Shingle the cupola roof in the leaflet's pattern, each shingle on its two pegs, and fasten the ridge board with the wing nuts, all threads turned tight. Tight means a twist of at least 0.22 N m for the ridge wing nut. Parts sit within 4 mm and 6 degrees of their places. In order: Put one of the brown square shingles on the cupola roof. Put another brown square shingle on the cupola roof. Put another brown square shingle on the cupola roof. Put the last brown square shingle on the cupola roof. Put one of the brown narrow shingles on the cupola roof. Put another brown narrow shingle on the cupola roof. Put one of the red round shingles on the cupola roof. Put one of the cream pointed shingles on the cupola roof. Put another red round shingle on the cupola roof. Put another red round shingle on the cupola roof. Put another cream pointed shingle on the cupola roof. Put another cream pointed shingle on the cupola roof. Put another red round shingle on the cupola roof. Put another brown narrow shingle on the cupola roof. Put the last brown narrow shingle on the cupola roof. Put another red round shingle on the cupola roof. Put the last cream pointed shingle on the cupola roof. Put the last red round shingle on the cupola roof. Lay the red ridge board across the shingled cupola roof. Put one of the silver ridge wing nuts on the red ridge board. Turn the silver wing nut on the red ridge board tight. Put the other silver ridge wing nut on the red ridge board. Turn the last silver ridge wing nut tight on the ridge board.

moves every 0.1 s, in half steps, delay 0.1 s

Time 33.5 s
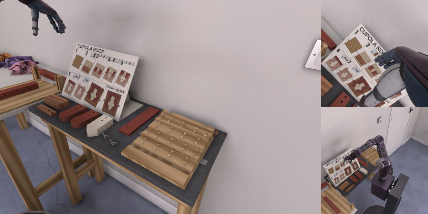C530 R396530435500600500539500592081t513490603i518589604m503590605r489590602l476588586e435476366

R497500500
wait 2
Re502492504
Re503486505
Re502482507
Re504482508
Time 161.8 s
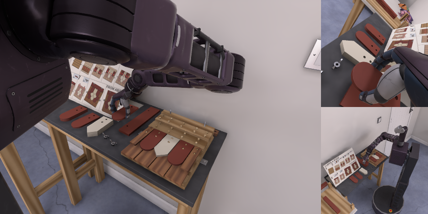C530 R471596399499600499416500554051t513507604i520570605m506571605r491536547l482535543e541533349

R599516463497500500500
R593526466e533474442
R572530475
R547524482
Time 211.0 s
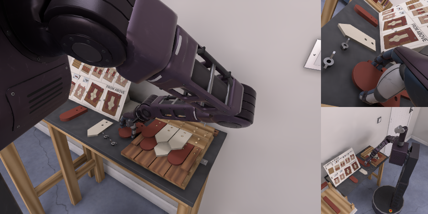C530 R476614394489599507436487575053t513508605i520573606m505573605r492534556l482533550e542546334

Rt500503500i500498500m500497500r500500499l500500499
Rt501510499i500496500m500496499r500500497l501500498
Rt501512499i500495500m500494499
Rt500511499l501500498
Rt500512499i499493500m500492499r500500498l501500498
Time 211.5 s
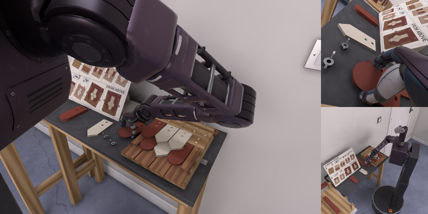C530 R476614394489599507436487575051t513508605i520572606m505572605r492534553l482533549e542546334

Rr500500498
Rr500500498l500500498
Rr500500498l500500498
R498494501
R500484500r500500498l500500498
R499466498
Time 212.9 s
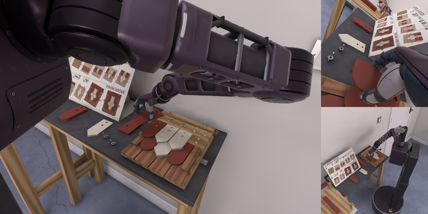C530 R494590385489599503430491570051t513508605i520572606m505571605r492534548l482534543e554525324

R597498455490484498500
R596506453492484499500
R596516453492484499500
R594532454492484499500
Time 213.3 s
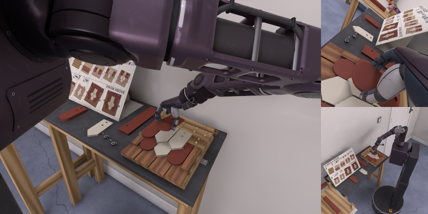C530 R514590376491599496422495563051t513508605i520571606m505571605r492535547l482535543e558516312

R593546456493484498500
R578546463495488497500
R555534473496492498500
R531520485497496497500
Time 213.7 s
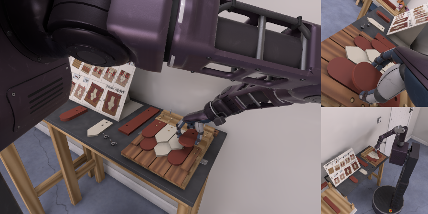C530 R532599367492599490417499555051t513508605i520571606m505571605r492535547l482535543e558516308

R511508494
hold
R497500500
hold
hold
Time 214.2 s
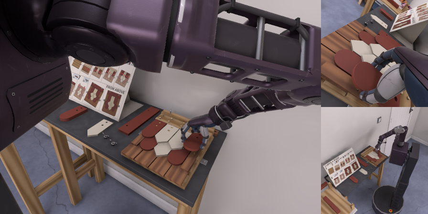C530 R535601365493599490416500554051t513508605i520571606m505571605r492535547l482535543e558517308

R499502498503498500500
R499508498
R499512498503498500500
R497514500
R498512501
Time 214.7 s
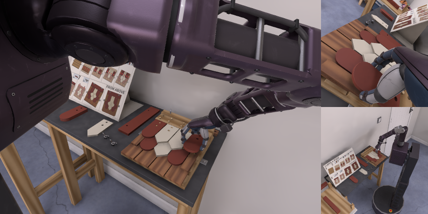C530 R535603365493599491415499553051t513508605i520571606m505571605r492535547l482535543e558517309

R497508500
R497506500
R497504500
hold
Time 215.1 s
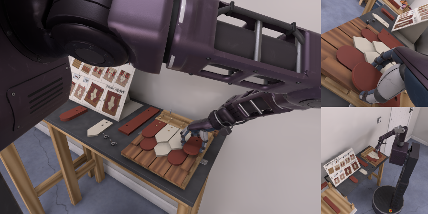C530 R535605365493599491415498553051t513508605i520571606m505571605r492535547l482535543e558518309

hold
Rt500506500i500497500m500496500
Rt500501500i500501500m500499500
Rt500498500i500502500m500502500
Rt500496500i500504500m500505500
Rt500496500i500504500
Ri500502500
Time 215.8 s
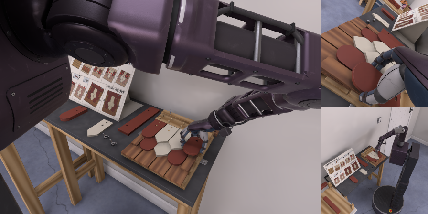C530 R535605365493599492415498553055t513506605i520574606m505573605r492535547l482535543e558519309

Rm500503500
hold
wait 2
R498494501
R498486501
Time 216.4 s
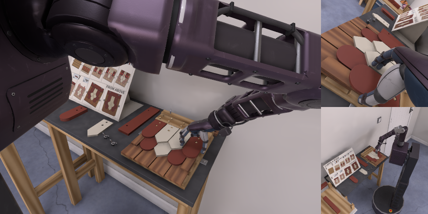C530 R535605365493599491415498553061t513503605i520576606m506577605r492535547l482535543e558519309

R499468506500500497500t500499500r500500501l500500501
R501448517501500494500m500499500r500499503l501498503
R509436539503502487500i500501500l500499504
R516438567505504481500r500499505l500499502
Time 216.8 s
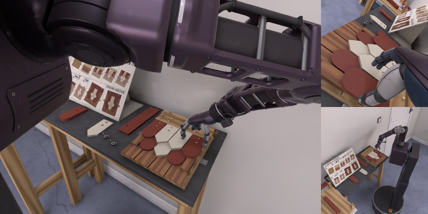C530 R536597368496600492415501553062t513502605i520576606m506577605r492534549l482534545e558516308

R522452588505506475500l500500501e500498541
R524470599504506473500r500500504l500500501
R525490604506506472500r500500502
R525510601506504472500r500500502l500500501
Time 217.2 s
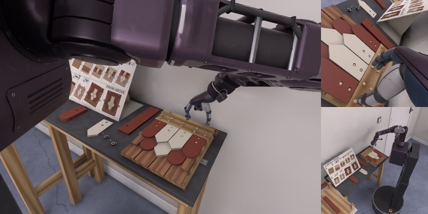C530 R541589386513599495419513557062t512502605i520577606m506577605r492534554l482533547e558515315

R527530599506504472500l501499503
R524548596504506473500
R519560580504506476500
R510564554503504482500
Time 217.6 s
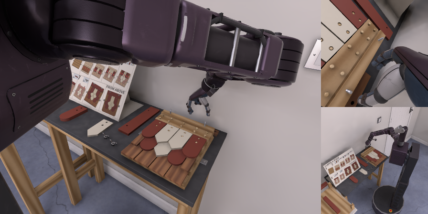C530 R548595406530595497425526560062t512502605i520577606m506577605r492534555l482532550e553521333

R504556527e475526539
R501540507
R500520500
hold
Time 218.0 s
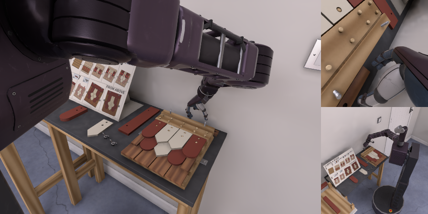C530 R549605412536593497427530561062t513502605i520577606m506577605r492534555l482532550e548527342

R497502497
R497500497500500497500
hold
hold
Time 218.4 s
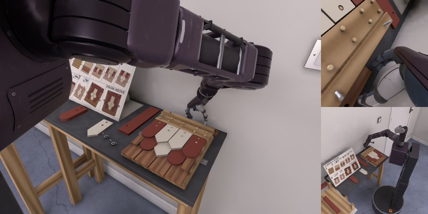C530 R549606412537593498427530561062t513502605i520577606m506577605r492534555l482532550e548527342

hold
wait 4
R496512498t500503500m500498500
R496524498t500508500i500497500m500496500r500500498l500501499
R497526500t500502500i500499500m500499500r499500500l500501500
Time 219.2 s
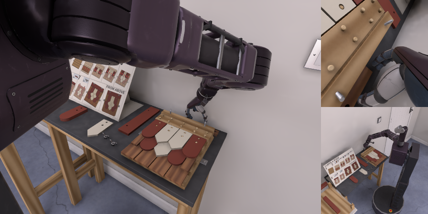C530 R549608412537593498427530561061t513503605i520577606m505576605r492534555l482532550e547528342

R499522498t500498500m500501500
R499516498r500500501
R497512497
R497506500
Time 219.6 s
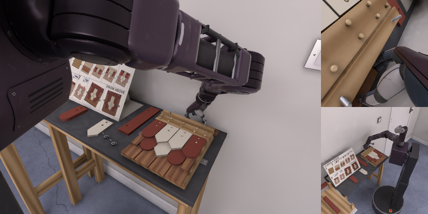C530 R549612412537593498427530561060t512503605i520575606m506576605r492534555l482533550e546531343

R499504498
R502500496
R507500492
R516500487
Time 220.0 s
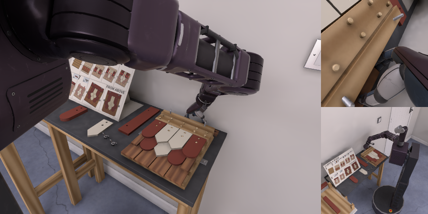C530 R549613411537593498427530561060t512503605i520576606m506576605r492534555l482533550e545531343

R525500483
R529500479
R529500479500500500500
R528500480i501499499
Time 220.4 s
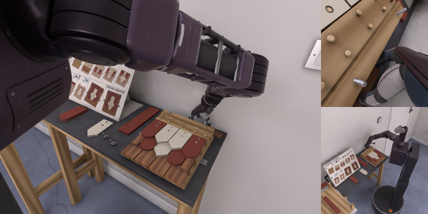C530 R555613408536593498427530561061t512503605i520576606m506576605r492534555l482533550e547531341

R526500481
R520500484
R512498490
R503496497
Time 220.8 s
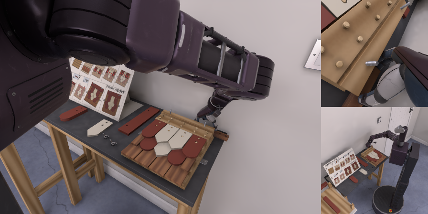C530 R560613405536593498427530561060t512503605i520575605m506576605r492534555l482533550e548532338

R496494501i500500501
R494486502i499500501
R496474501500502500500
R497456497501508502500
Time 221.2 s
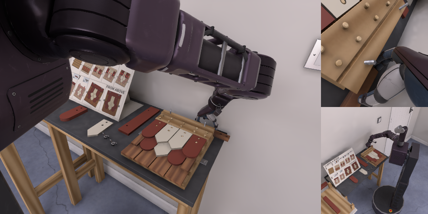C530 R560611405536593498427530562060t512503605i520575605m506576605r492534555l482533550e548531338

R497444497501514504500
R499448496501524507500e516466479
R497462493501532507500e515472483
R497480490502536509500
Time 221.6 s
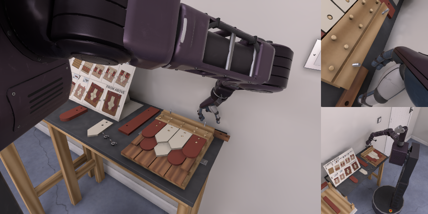C530 R560601404533594494435527571060t512503605i520575606m506576605r492534555l482533550e552525334

R497492487503538510500
R499498483503538510500
R498500481503536507500
R498500478505536506500
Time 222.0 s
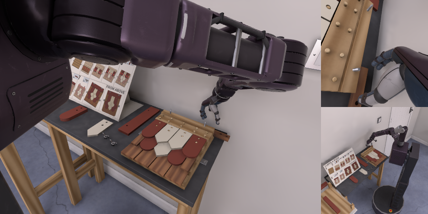C530 R559600401524596488455522586060t512503605i520575606m506576605r492534555l482533550e554522330

R498498476506536508500
R503498472506538508500
R507498471506538508500
R513500474506538508500
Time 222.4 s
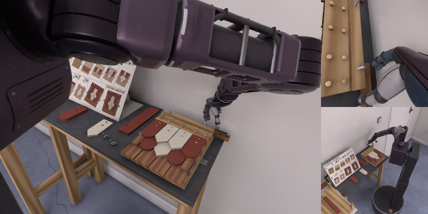C530 R560600396516598487478516596060t512503605i520575606m506576605r492534555l482533550e556520323

R519498482508538507500
R524498491508538507500
R524500498507536505500
R521500504508536504500
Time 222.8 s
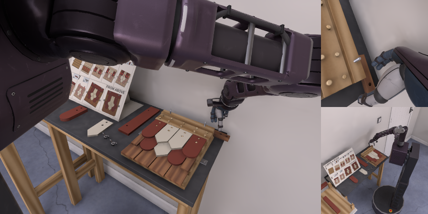C530 R564600393507599489504511599060t512503605i520575606m506576605r492534555l482533550e557519318

R518498506508536504500
R515500506508538504500
R512506506510538502500
R509518505510538502500
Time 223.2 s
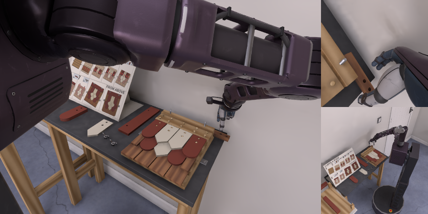C530 R568600394502600493530506595060t512503605i520575606m506576605r492534555l482533550e557520318

R505530503510536502500
R503530503508530501500e494518512
R501524502506522501500
R500512500503512500500
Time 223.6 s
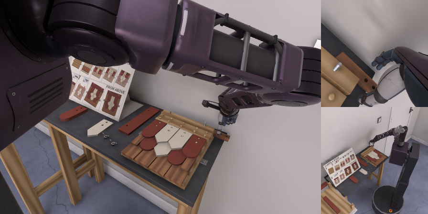C530 R570606395500600499551501586060t512503605i520575606m506576605r492534555l482533550e556524319

hold
hold
hold
R498502501502502499500t500511500i500490500m500490500
R500506503500504500500t500503500i500499500m500498500
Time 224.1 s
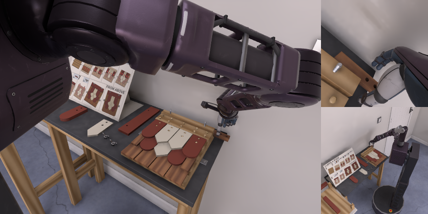C530 R570607395499600500554500584060t512503605i520575606m506576605r492534555l482533550e555525320

R500508503499504498500t500502500i500498500m500497500
R500506503t500503500i500496500m500495500
R500508503500502500500t500503500i500496500m500495500
R498508504500504500500i500496500m500495500
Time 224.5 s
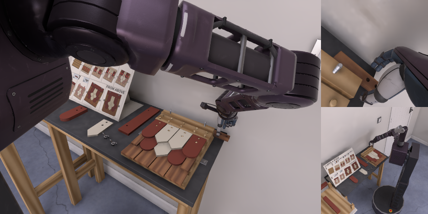C530 R570609396500600500556500583050t512508605i520570606m506570605r492534555l482533550e555526321

R498508501t500504500i500497500
R498508501m500498499
R499512498m500499500
R497516500
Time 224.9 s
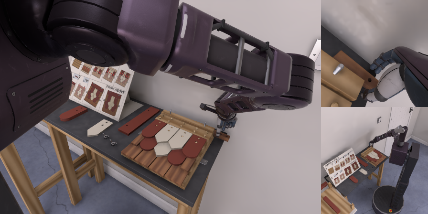C530 R570611397500600500557500582040t513513605i520566606m505565605r492534555l482533550e554527322

R497514500
R497510500m500501500
R499508498
hold
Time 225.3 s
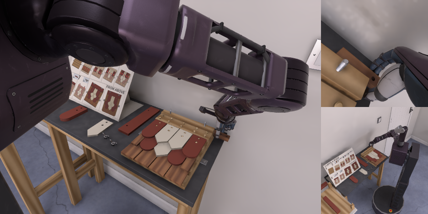C530 R570614397500600500557500582039t513514605i520565606m505565605r492534555l482533550e553529323

R497502500
R497500500
hold
hold
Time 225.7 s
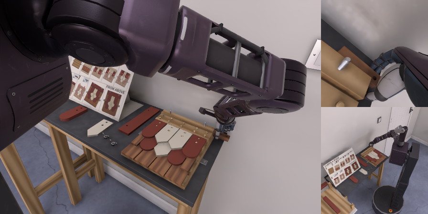C530 R570615397500600500557500582039t513514605i520565606m505566605r492534555l482533550e553530323

Rt500512500i500488500m500488500
hold
Rt500506500i500493500m500489500
Rt500501499i500497499m500499499
Rt501507498i500495499m500499499
